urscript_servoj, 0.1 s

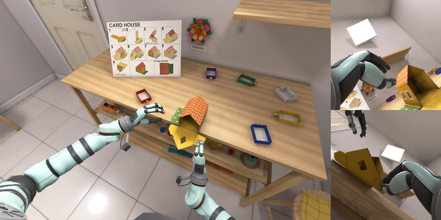R joints 23 5 -58 65 -97 -89 157, 467 15 2, 99 11 -5, 5 1 100, 0, tips 12 32 104, 14 42 105, 4 42 105. L joints 12 48 -21 104 -15 35 51, 483 178 109, 52 -76 -38, -32 24 -92, 26, tips 13 -20 105, 18 -58 105, 3 -59 105. Torso joints 209. Base. Camera 159 29 548, 61 24 -75, 31 -95 -5
servoj([0.4041, 0.0873, -1.0121, 1.1333, -1.6928, -1.5487, 2.7365]) # right
rq_move(255) # right
set_thumb([0.012, 0.032, 0.104]) # right
set_index([0.014, 0.042, 0.105]) # right
set_middle([0.004, 0.042, 0.105]) # right
servoj([0.2017, 0.8423, -0.3701, 1.8078, -0.2594, 0.6055, 0.8904]) # left
rq_move(174) # left
set_thumb([0.013, -0.020, 0.105]) # left
set_index([0.018, -0.058, 0.105]) # left
set_middle([0.003, -0.059, 0.105]) # left
set_torso([0.209])
set_base([0.000, 0.000, 0.0000])

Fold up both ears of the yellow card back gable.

servoj([0.4039, 0.0865, -1.0115, 1.1320, -1.6925, -1.5495, 2.7373]) # right
set_thumb([0.016, 0.051, 0.096]) # right
set_index([0.017, 0.029, 0.099]) # right
set_middle([0.004, 0.037, 0.102]) # right
servoj([0.0625, 0.5796, -0.2650, 1.6960, -0.2968, 0.8472, 0.6104]) # left
rq_move(175) # left
set_thumb([0.013, -0.020, 0.104]) # left
set_index([0.018, -0.058, 0.106]) # left
set_middle([0.003, -0.058, 0.105]) # left
set_base([0.000, 0.000, 0.0002])
